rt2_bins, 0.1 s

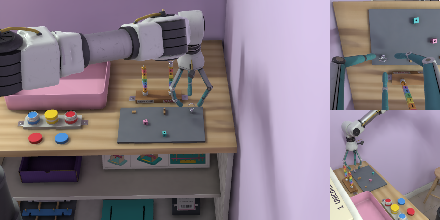R 678 -184 65, 0 0 -100, -15 99 0, 56, tips 0 -34 199, 30 17 199, -30 17 199. Base. Camera -436 -1002 1231, 58 48 -66, 63 -78 -2

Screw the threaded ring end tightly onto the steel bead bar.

0 128 128 128 128 128 128 173 128 128 128 128 128 128 128 128 128 128 128 128
